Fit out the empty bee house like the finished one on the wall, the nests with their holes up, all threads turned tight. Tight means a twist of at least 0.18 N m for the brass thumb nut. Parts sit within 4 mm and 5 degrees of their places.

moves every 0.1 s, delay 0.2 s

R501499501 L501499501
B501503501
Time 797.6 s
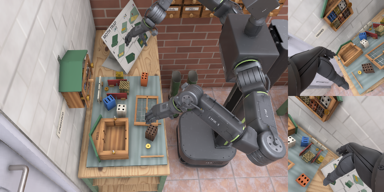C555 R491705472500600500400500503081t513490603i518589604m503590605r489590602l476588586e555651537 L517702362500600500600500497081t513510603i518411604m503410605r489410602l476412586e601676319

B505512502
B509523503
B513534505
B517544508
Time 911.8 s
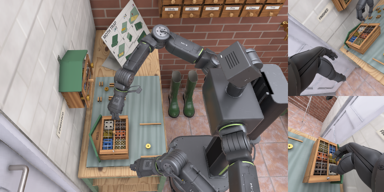C555 R472738389498600498456498410021t513523605i520556605m505556606r492534556l482533550e522690474 L502724318499600500598501479062t513496606i520423606m505421606r492467555l482467550e580694262

R531491565501509498500 L506553550501517501500t500496500i500503500m500505500e464500511
R531491566501509498500 L506553550501517501500t500493500i500505500m500505500e459500514
R531491566501509499500 L507552551501518501500t500492500m500505500e454502518
R531491565501509499500 L507552551501518501500t500495500i500505500m500505500e450505522
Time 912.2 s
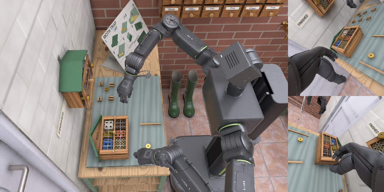C555 R483734413498600499446498416021t513523605i520556605m505556606r492534556l482533550e540690497 L504744336498600500591502459055t513495605i520426606m505429606r492466556l482468550e568693265

R530491565501509499500 L507552550501518501500t500497500m500506500e448510526
R530492563500509498500 L507551548501517501500t500497500i500504500e449515529
R526493554500508498500 L506545542501514501500t500496500i500505500
R521494543501506499500 L505536534501511501500
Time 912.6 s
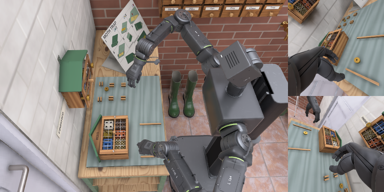C555 R492731434499600500437499422021t513523605i520556605m505556606r492534556l482533550e558696510 L506761352498600501581502442043t513489605i520432606m505436606r492466556l482468550e551695273

R514496526501504499500 L503522521501507501500t500496499i500502499m500502499
R508498513 L502511510t500488498i500506499m500506498r500500498l501499499
Lt500499500i500501500m500499500r500500499l501500500
Lm500498500r500500501
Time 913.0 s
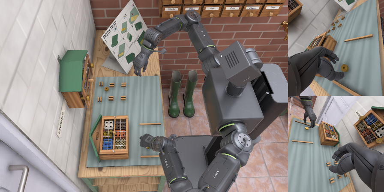C555 R498729447499600499433499426021t513523605i520556605m505556606r492534556l482533550e567700514 L507772363498600502574503433036t513485605i519436606m505438605r492466556l482468550e543700278

Lm500497501r500500501l500500501
L501500500
hold
hold
R500499499
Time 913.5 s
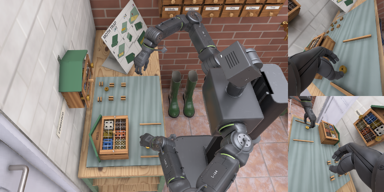C555 R499729448500600500432500427021t513523605i520556605m505556606r492534556l482533550e568701515 L507773364497600502573504432034t513484605i520437605m505437605r492466556l482467550e542701279

hold
hold
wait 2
L501507499
L500514498t500496500i500503500m500503500
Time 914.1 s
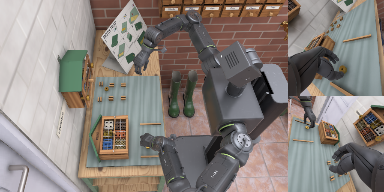C555 R499729448500600500432500427021t513523605i520556605m505556606r492534556l482533550e568701514 L507773364497600502573504432034t513484605i520437605m505437605r492466556l482467550e542701279

L500519498t500494500i500505500m500505500
L501518498t500494500i500506500m500505500
L501513499t500495500i500506500m500505500
Lt499500500i500506500m500505500
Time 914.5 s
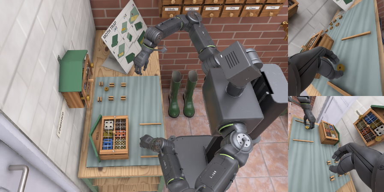C555 R499729448500600500432500427021t513523605i520556605m505556606r492534556l482533550e568701514 L507778363497600502573503432025t513479605i520442606m505442605r492466556l482467550e542704279

Lt500501500i500501500m500505500
Lt500496499i500502499m500501499
R501500499 Lt501488498i500503499m500501499r500500498l500500498
Lt501485496i499506498m500503498
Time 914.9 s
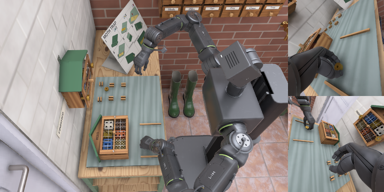C555 R499729448500600500432500427021t513523605i520556605m505556606r492534556l482533550e568701514 L507780363497600502573504432022t513479605i520445606m505446606r492466556l482467550e541706279

Lt501487496r500500497l501500498
Li499508498m500506498l501499498
Lt501488497m500507498r500500498
Lr500500498l500500498
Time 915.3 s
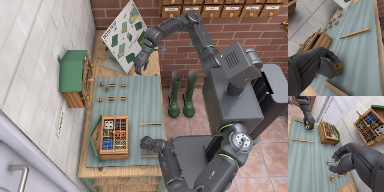C555 R499729448500600500432500427021t513523605i520556605m505556606r492534556l482533550e568701514 L507780363497600502573504432019t513476604i520445605m505444605r492466553l483467548e541706279

L502499499r500500498l500500498
Lt502486496r500500498
Lr500500498l500500498
Lr500500498
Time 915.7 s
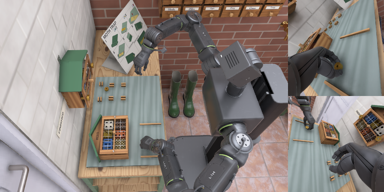C555 R499729448500600500432500427021t513523605i520556605m505556606r492534556l482533550e568701514 L507780363497600502573504432019t513477604i520446605m506445605r492466550l482466545e542706279

hold
hold
L500485500r500499499l500499499
L499469499e504475500
L494451498
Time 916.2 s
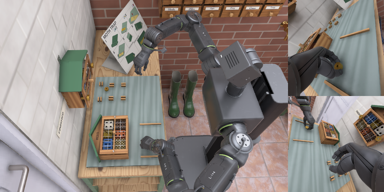C555 R499729448500600500432500427021t513523605i520556605m505556606r492534556l482533550e568701514 L507780363497600502573504432019t513477604i520446605m506445605r492466549l482467544e542706279

L489442495500501499500
L482443493500505499500r499499499l500499500
L476449491500510500500e513473498
R501499499 L471460489500515500500e508486499
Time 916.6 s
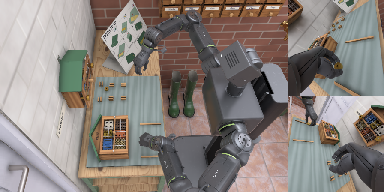C555 R499729448500600500432500427021t513523605i520556605m505556606r492534556l482533550e568700514 L505764362498600502573503431019t513477604i520446605m506445605r492465548l482465543e545692278

L468471488500520500500
L466480488501523500500
L465487488501524500500
L466493488501524501500
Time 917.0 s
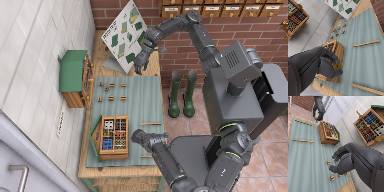C555 R499729448500600500432500427021t513523605i520556605m505556606r492534556l482533550e568701514 L495752358499600502560502420019t513477604i520446605m506445605r491465547l482465543e547689278

L466497488501523501500
L466499488501524501500
L465500487500524500500
L464501487500525500500
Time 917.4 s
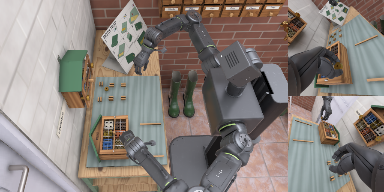C555 R499729448500600500432500427021t513523605i520556605m505556606r492534556l482533550e568701514 L483750355499600503537503407019t513477604i520446605m506445605r491465547l482465543e541696281

L465503487500524501500e472514529
L469507489501518501500
L474510490501511501500
L484509493500505501500
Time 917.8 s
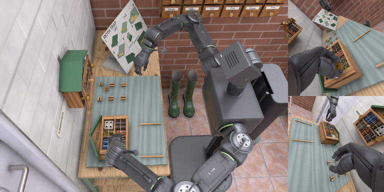C555 R499729448500600500432500427021t513523605i520556605m505556606r492534556l482533550e568701514 L471751350501600503510503401019t513477604i520446605m506445605r491465547l482465543e533702289

L492505496
hold
hold
hold
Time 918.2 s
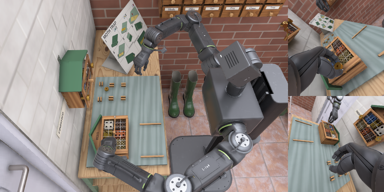C555 R499729448500600500432500427021t513523605i520556605m505556606r492534556l482533550e568701514 L465753348500600503503503400019t513477604i520446605m506445605r491465547l482465543e530704292

L501499499500500501500
L500500499501500502500
hold
L501502499
L501505500
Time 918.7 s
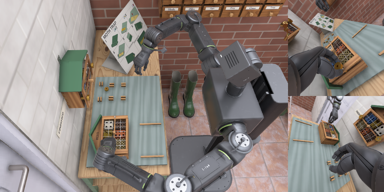C555 R499729448500600500432500427021t513523605i520556605m505556606r492534556l482533550e568701514 L465753348499600504503504400019t513477604i520446605m506445605r491465547l482465543e530704292

L501507500
L501506500
hold
hold
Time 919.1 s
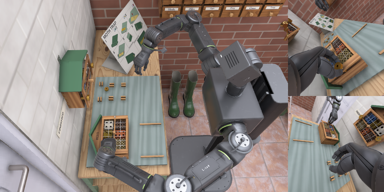C555 R499729448500600500432500427021t513523605i520556605m505556606r492534556l482533550e568701514 L465755348498600504503504400019t513477604i520446605m506445605r491465547l482465543e530705292

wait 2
Lt500493498i499504499m500503499
L502499501t500499500i500500501m500501500
Lt500501500i500499500m500499500
Lt500501500i500498500m500498500
Lt500501500i500497500m500497500
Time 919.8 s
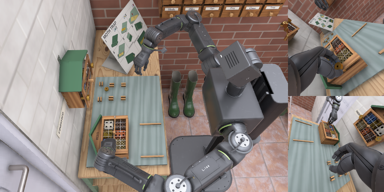C555 R499729448500600500432500427021t513523605i520556605m505556606r492534556l482533550e568701514 L465756348498600504503504400021t513479605i520445606m506445605r491465547l482465543e530705292

Lt500502500i500497500m500497500
Lt500504500i500495500m500495500r500500502l500502502
Lr500501503l500501502
Lt500502500r501502504l501502504
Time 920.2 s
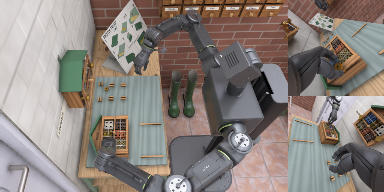C555 R499729448500600500432500427021t513523605i520556605m505556606r492534556l482533550e568701514 L465756349498600504503504400027t513481605i520442606m506442605r491465547l482465543e530705292

Lr500501505l501500503
Lt500499500l500500502
Lr500499503l500500501
Lr500500502l500500501
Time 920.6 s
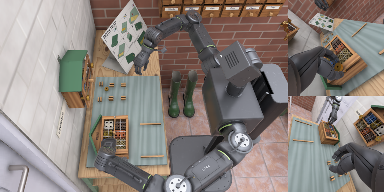C555 R499729448500600500432500427021t513523605i520556605m505556606r492534556l482533550e568701514 L465756349498600504503504400033t513484605i520439606m506439605r492466552l482467547e530705292

Ll500500501
Ll500500501
hold
Ll501500501
R495504501500502500500t500496500i500504500m500503499
R485512502500505501500
R472523504500508501500t500495500i500505500m500505500 Ll500501501
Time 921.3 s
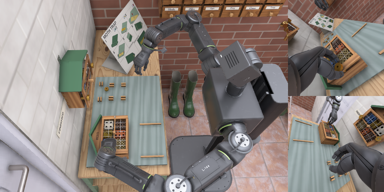C555 R499729448500600500432500427021t513523605i520556605m505556606r492534556l482533550e568701514 L465756349498600504503504400032t513483605i520439606m506438605r491466555l482467549e530705292

R460532505500511501500t500496500i500504500m500505500
R452539506500513501500m500503500e474495490
R448542507500515501500
R447543507500515502500
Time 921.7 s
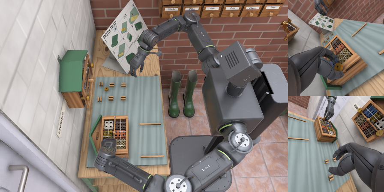C555 R489737449500600500425500433032t512517605i520562605m505562605r492534556l482533550e562700512 L465756349498600504503504400032t513483605i520439606m506438605r491466555l482467550e530705292

R447543508500515502500
R447543507500515502500
R446543508500516502500
R446542507500516502500e459507472
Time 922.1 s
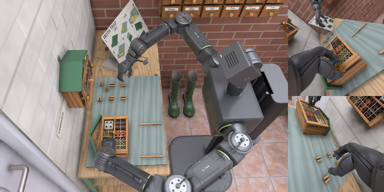C555 R473749451500600499416499445034t512516605i520562605m505562605r492534556l482533550e553700509 L465756349498600504503504400032t513483605i520439606m506438605r491466555l482467550e530705292

R447542507500515502500e460511470
R452539506500514502500e464513470
R460532505500512503500e468514472
R472522504
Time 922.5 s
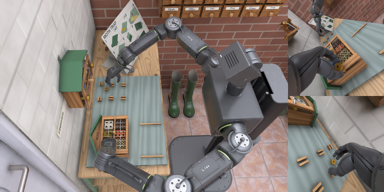C555 R453765454499600499407499462034t512516605i520562605m505562605r492534556l482533550e537703498 L465756349498600504503504400032t513483605i520439606m506438605r491466555l482467550e530705292

R484512502500505502500
R494505501
hold
hold
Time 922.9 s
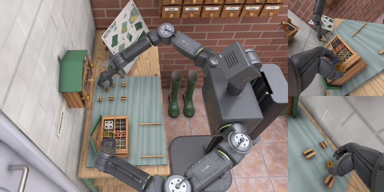C555 R444773456497600499405497470034t512516605i520562605m505562605r492534556l482533550e533706493 L465756349498600504503504400032t513483605i520439606m506438605r491466555l482467550e530705292

hold
R501507500
R501514500t500504500i500498500m500498500
R501518500t500506500i500496500m500496500
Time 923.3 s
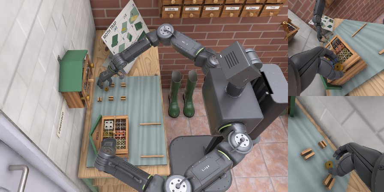C555 R444773456497600499404496471034t512516605i520562605m505562605r492534556l482533550e532706493 L465756349498600504503504400032t513483605i520439606m506438605r491466555l482467550e530705292

R501517500t500506500i500496500m500496500
R501512499t500505500i500496500m500496500
Rt500499500i500496500m500496500
Rt500499500i500496500m500496500
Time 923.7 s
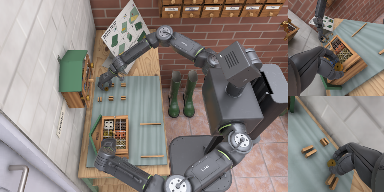C555 R444779456497600499404496471024t512522605i520559605m505558605r492534556l482533550e531709492 L465756349498600504503504400032t513483605i520439606m506438605r491466555l482467550e530705292

Ri500495500m500501500
R501500500i500495500m500502500
Rt501505499i499500500m500498500
Rt501510498i499498499m500495499r500500498l500500499
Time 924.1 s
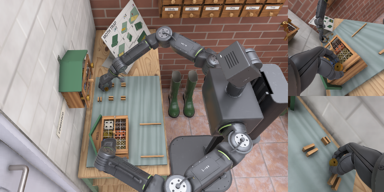C555 R444780455497600499404496471022t512520605i521554605m505556605r492534556l482533550e531709492 L465756349498600504503504400032t513483605i520439606m506438605r491466555l482467550e530705292

Rl501500498
R501491499i499496499r500500497 L501500500500497500500
R502478498t501509498m500496499l501500498 L501500499500492500500
R503461494r500500498l500500498e504482503 L502499499500486500500
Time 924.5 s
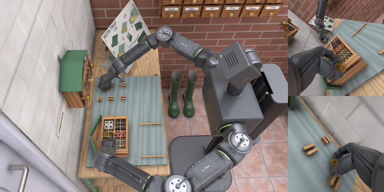C555 R444780456497600499404496471020t513523604i520555605m505555605r492534554l482533548e531709492 L465756349498600504503504400032t513483605i520439606m506438605r491466555l482467550e530705292

R506447487r500500498l500500498e504474502 L502499499500481501500
R508443480500498500500i500495498m499495498r500500498l500500498 L502499499500477501500
R511447473500495500500t500510497i499494498r500500498 L502499499500475500500
R511457469500490500500t501512496m500494497r500500498l500501498 L501500500501475500500e509485492
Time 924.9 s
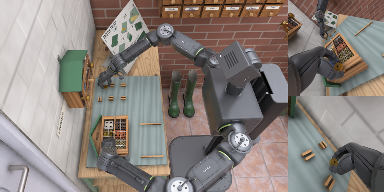C555 R444770454496600499404496471020t513523604i520555605m506555605r492534552l482533546e532704493 L465756348498600503516504401032t513483605i520439606m506438605r491466555l482467550e532704289

R511468468500484500500m500494498r500500498 L501499500501475500500
R511478469500479500500r500501498 L501499500501475500500
R511484470500477500500t501512497l500501499 L501499500500475500500
R511488470500476500500 L501499500500475500500
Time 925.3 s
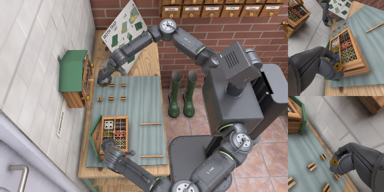C555 R447754443496600499409496460019t512523604i520555605m505555605r492534549l482534544e533698493 L465756348497600503546504412032t513483605i520439606m506438605r491466555l482467550e536698285

R511491469500476500500 L502499500500475500500e503480503
R512494468500476500500t500508498i500496499m500496498r499501499l500501499 L502499500501475500500e503485502
R512496467499476500500 L502499500501474500500e501492502
R512497467499476500500 L501499500500474500500e499498502
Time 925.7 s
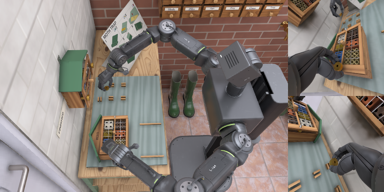C555 R451750433497600498423497436019t512523604i520555605m505555605r492535548l482535543e531699490 L465756348496600502570504428032t513483605i520439606m506438605r491466555l482467550e538691285

R512498467499476500500m500496499r500501500 L501499500500474500500
R512498468500476500500 L500499500500474500500e497501503
R512499468500476500500 L500499500501474501500
R512499468500476500500 L501499500500474501500
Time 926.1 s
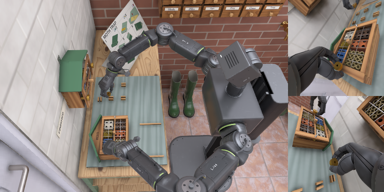C555 R454750422498600497443496418019t512523604i520555605m505555605r491536547l482535542e527702486 L465756348496600501587504451032t513483605i520439606m506438605r491466555l482467550e538690286

R511500468500476500500e485507477 L501499500500474500500
R512500467500476500500e485505475 L501499500500475500500
R512500467500476500500 L501499500500475500500
R512500468499476500500 L501500500500475500500
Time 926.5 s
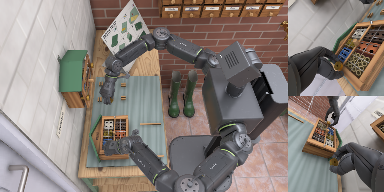C555 R458750412498600497468497405019t512523604i520555605m505555605r492536547l482535542e522704479 L465756348496600500598504479032t513483605i520439606m506438605r491466555l482467550e536690288

R511501468499476500500 L501499500500474500500
R511505470500480500500 L501500500500474500500e488496518
R510509473500487500500 L501500500500474500500
R508511479500493500500 L501499500500475500500
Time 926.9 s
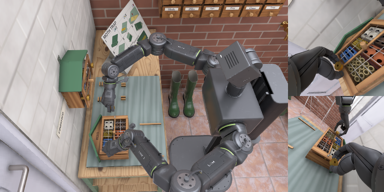C555 R461750402499600496492496400019t512523604i520555605m505555605r492536547l482535542e519706473 L465756348496600499600504504032t513483605i520439606m506438605r491466555l482467550e534689291

R505507488 L502499501500475500500
L501499501500477500500
L501499500500481500500e491496518
L501499500500487500500
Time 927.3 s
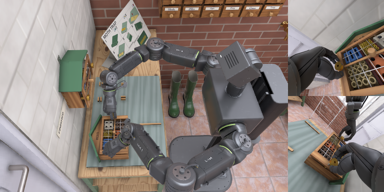C555 R463753394500600496504496400019t512523604i520555605m505555605r492536547l482535542e516708467 L465756348497600499593503536032t513483605i520439606m506438605r491466555l482467550e530688298

R502499500 L501499500
L501500500499496500500
hold
hold
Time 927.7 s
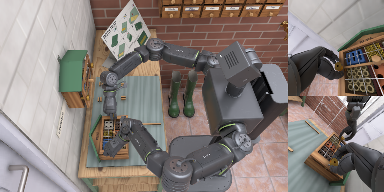C555 R463753394500600496504496400019t512523604i520555605m505555605r492536547l482535542e516708467 L465756348497600499587503549032t513483605i520439606m506438605r491466555l482467550e528687301

hold
R501500501 Lt500499500i500501500m500501500
R501501502 L501499501
R501502502 L501499501501501501500
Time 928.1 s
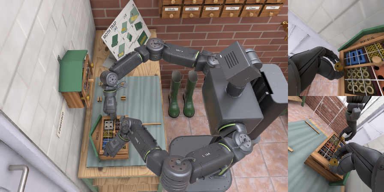C555 R463753394500600496504496400019t512523604i520555605m505555605r492536547l482535542e516708467 L465756348497600498586503550031t513483605i520439606m506439605r491466555l482467550e528687302

R501503501
R502505501
R502507500500500501500 L502499500500500500500
hold
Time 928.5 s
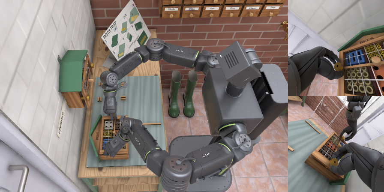C555 R463755395500600496504496400019t512523604i520555605m505555605r492536547l482535542e516709467 L465756348497600498587504550030t513482605i520439606m506439605r491466555l482467550e528687301

hold
hold
hold
R501500499500508499500e501496502 L501500501500508500500t499495500i500507500m500505500
